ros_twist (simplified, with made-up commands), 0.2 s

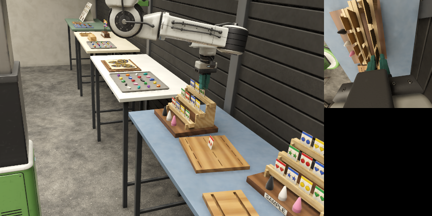R 776 221 199, 0 0 -100, 100 0 0, 14. Base. Camera 50 -1043 671, 35 86 -38, 93 -36 5

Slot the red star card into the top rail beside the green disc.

twist: {linear: {x: -0.010, y: -0.025, z: 0.075}, angular: {x: 0.00, y: 0.00, z: -0.02}}
gripper: {position: 0.014}
cmd_vel: {linear: {x: 0.000, y: 0.000}, angular: {z: 0.00}}
